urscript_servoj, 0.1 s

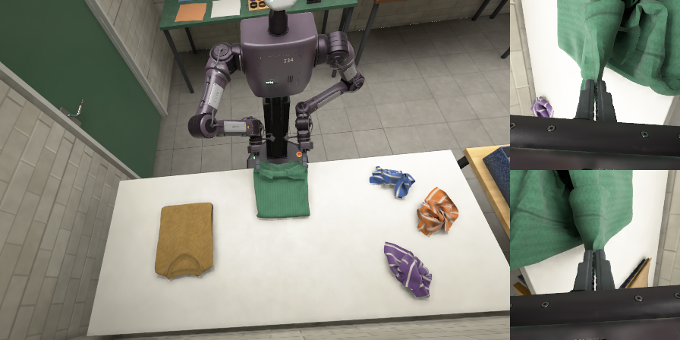R joints 79 19 -147 122 -29 -89 82, 346 -128 897, 78 0 -63, 63 -1 78, 3. L joints -18 34 -61 119 61 -34 -81, 348 114 897, 78 0 -63, -63 0 -78, 2. Torso joints 848. Base. Camera 931 -68 2014, -45 -6 -89, 3 100 -9
servoj([1.3810, 0.3353, -2.5659, 2.1380, -0.5089, -1.5527, 1.4283]) # right
rq_move(249) # right
servoj([-0.3144, 0.5884, -1.0691, 2.0726, 1.0600, -0.5900, -1.4088]) # left
rq_move(250) # left
set_torso([0.848])
set_base([0.000, 0.000, 0.0000])

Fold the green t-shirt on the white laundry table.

servoj([1.2243, 0.2764, -2.5554, 2.0322, -0.6420, -1.6823, 1.5754]) # right
rq_move(250) # right
servoj([-0.3520, 0.5895, -1.1119, 1.9732, 1.0743, -0.4257, -1.3253]) # left
rq_move(253) # left
set_base([0.000, 0.000, 0.0001])
